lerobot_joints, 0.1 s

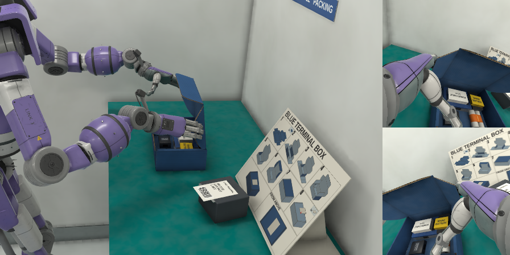R joints 21 33 -24 110 21 -43 84, 514 -113 996, 37 73 -57, 89 -45 0, 96, tips 15 -35 107, 22 127 109, 4 129 109, -12 129 106. L joints 39 35 -23 79 81 -45 21, 568 158 997, 6 -82 -57, -100 -8 0, 96, tips 15 35 107, 22 -126 110, 4 -129 109, -12 -129 106. Torso joints 530. Base. Camera 97 -1344 1646, 32 84 -45, 94 -33 6
{"right_j1.pos": 21.4, "right_j2.pos": 33.0, "right_j3.pos": -24.2, "right_j4.pos": 110.3, "right_j5.pos": 21.3, "right_j6.pos": -43.2, "right_j7.pos": 83.5, "right_grip.pos": 100, "right_thumb_x.pos": 15.3, "right_thumb_y.pos": -35.0, "right_thumb_z.pos": 107.3, "right_index_x.pos": 21.9, "right_index_y.pos": 127.0, "right_index_z.pos": 109.1, "right_middle_x.pos": 4.0, "right_middle_y.pos": 128.5, "right_middle_z.pos": 109.4, "right_ring_x.pos": -12.2, "right_ring_y.pos": 129.4, "right_ring_z.pos": 105.8, "left_j1.pos": 38.9, "left_j2.pos": 34.8, "left_j3.pos": -23.3, "left_j4.pos": 79.1, "left_j5.pos": 81.3, "left_j6.pos": -44.6, "left_j7.pos": 21.1, "left_grip.pos": 100, "left_thumb_x.pos": 15.4, "left_thumb_y.pos": 35.1, "left_thumb_z.pos": 107.5, "left_index_x.pos": 22.1, "left_index_y.pos": -126.4, "left_index_z.pos": 110.0, "left_middle_x.pos": 3.7, "left_middle_y.pos": -128.7, "left_middle_z.pos": 109.4, "left_ring_x.pos": -12.3, "left_ring_y.pos": -129.0, "left_ring_z.pos": 106.1, "t1.pos": 529.5, "forward.pos": 0.0, "left.pos": 0.0, "turn_left.pos": 0.0}

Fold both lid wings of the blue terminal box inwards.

{"right_j1.pos": 21.5, "right_j2.pos": 32.9, "right_j3.pos": -24.5, "right_j4.pos": 110.4, "right_j5.pos": 21.4, "right_j6.pos": -43.2, "right_j7.pos": 83.3, "right_grip.pos": 100, "right_thumb_x.pos": 15.2, "right_thumb_y.pos": -34.7, "right_thumb_z.pos": 107.6, "right_index_x.pos": 22.5, "right_index_y.pos": 125.9, "right_index_z.pos": 109.9, "right_middle_x.pos": 4.0, "right_middle_y.pos": 128.6, "right_middle_z.pos": 109.4, "right_ring_x.pos": -12.7, "right_ring_y.pos": 128.8, "right_ring_z.pos": 106.4, "left_j1.pos": 38.6, "left_j2.pos": 34.9, "left_j3.pos": -23.4, "left_j4.pos": 79.6, "left_j5.pos": 81.3, "left_j6.pos": -44.7, "left_j7.pos": 21.0, "left_grip.pos": 100, "left_thumb_x.pos": 14.6, "left_thumb_y.pos": 35.0, "left_thumb_z.pos": 107.4, "left_index_x.pos": 23.2, "left_index_y.pos": -125.7, "left_index_z.pos": 110.4, "left_middle_x.pos": 3.7, "left_middle_y.pos": -128.7, "left_middle_z.pos": 109.4, "left_ring_x.pos": -12.2, "left_ring_y.pos": -129.1, "left_ring_z.pos": 106.0, "t1.pos": 529.5, "forward.pos": 0.2, "left.pos": 0.1, "turn_left.pos": 0.0}
